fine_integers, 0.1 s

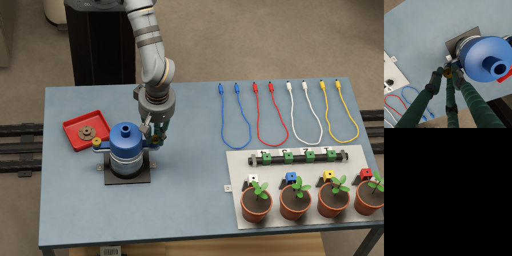R 626 174 148, 1 0 -100, 32 -95 0, 24. Camera 1650 99 1634, -58 10 -81, 7 99 7
62550,17400,14761,-30994,-5079,-86,2439

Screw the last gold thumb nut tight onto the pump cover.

62543,17393,14763,-30971,-5215,-86,3460
